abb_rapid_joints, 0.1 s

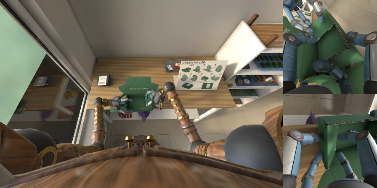R joints -79 -14 61 108 32 -90 -25, 507 -93 923, 5 38 -93, 67 67 31, 66, tips 0 -43 179, 43 0 179, 0 43 179, -42 0 179. L joints 2 -3 13 78 69 -95 -17, 494 87 896, 7 -94 -34, -100 -8 1, 149, tips 0 70 181, 59 0 179, 1 -98 177, 26 0 113. Torso joints 610. Base. Head -1 62. Camera 99 -1 1836, 47 -1 -88, -2 -100 0
T_ROB_R: MoveAbsJ [-78.6,-13.6,61.5,107.6,31.7,-89.7,-25.2], vmax, fine, tool0;
T_ROB_R: g_MoveTo 66.2;
T_ROB_R: Set_thumb [0.0,-42.9,178.7];
T_ROB_R: Set_index [42.6,0.0,178.7];
T_ROB_R: Set_middle [-0.1,43.0,179.0];
T_ROB_R: Set_ring [-42.5,-0.3,178.5];
T_ROB_L: MoveAbsJ [2.0,-3.1,12.6,78.3,68.6,-94.5,-17.2], vmax, fine, tool0;
T_ROB_L: g_MoveTo 149.0;
T_ROB_L: Set_thumb [0.0,70.1,181.1];
T_ROB_L: Set_index [59.5,0.0,178.9];
T_ROB_L: Set_middle [0.5,-98.5,176.8];
T_ROB_L: Set_ring [25.6,0.3,113.3];
Set_torso [610.3];
Set_base [0.0,0.0,0.0];
Set_head [-0.9,61.9];

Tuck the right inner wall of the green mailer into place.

T_ROB_R: MoveAbsJ [-77.8,-13.8,62.1,107.2,34.1,-89.3,-27.0], vmax, fine, tool0;
T_ROB_R: g_MoveTo 59.0;
T_ROB_R: Set_thumb [0.0,-42.9,179.7];
T_ROB_R: Set_index [34.7,0.0,178.7];
T_ROB_R: Set_middle [-0.1,34.0,179.0];
T_ROB_R: Set_ring [-34.5,-0.3,178.5];
T_ROB_L: MoveAbsJ [2.0,-3.1,12.6,78.4,68.5,-94.5,-17.2], vmax, fine, tool0;
T_ROB_L: g_MoveTo 134.2;
T_ROB_L: Set_thumb [0.0,50.1,178.2];
T_ROB_L: Set_index [59.7,0.0,178.9];
T_ROB_L: Set_middle [0.2,-76.9,180.0];
T_ROB_L: Set_ring [25.8,0.5,113.2];
Set_base [-0.1,0.0,0.0];
Set_head [-0.8,61.9];
